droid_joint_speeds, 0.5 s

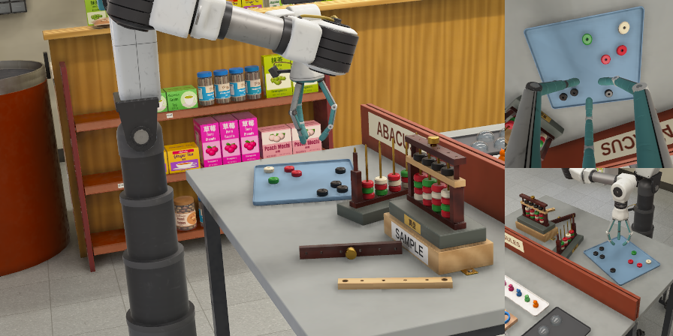R joints 70 7 -88 106 71 -95 59, 434 142 971, -1 -1 -100, 78 62 -1, 43, tips 0 -28 200, 24 14 200, -24 14 199. Torso joints 486. Base. Camera -75 -1769 1468, 18 95 -28, 98 -20 -8

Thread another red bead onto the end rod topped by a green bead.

[-0.17, -0.40, -0.18, -0.47, -0.19, 0.17, 0.10, 0.75, 0.000, 0.000, 0.000, 0.000, 0.000, 0.000, 0.000, 0.000, 0.000, -0.001, 0.000, 0.000, 0.000]
